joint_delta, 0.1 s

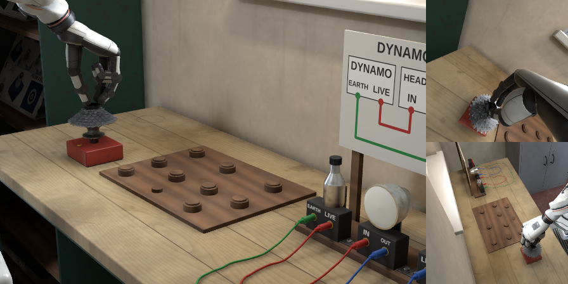R joints -41 -10 115 -38 53 28, 472 300 156, -2 0 -100, 98 20 -2, 13, tips 21 49 177, 34 83 178, 9 83 178, -14 57 94, -31 55 85. Torso joints 361. Camera 16 -1311 581, 41 86 -31, 90 -44 -1

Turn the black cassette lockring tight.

R498500516491485536501t500499500i500501500m500500500r500500500l500500500
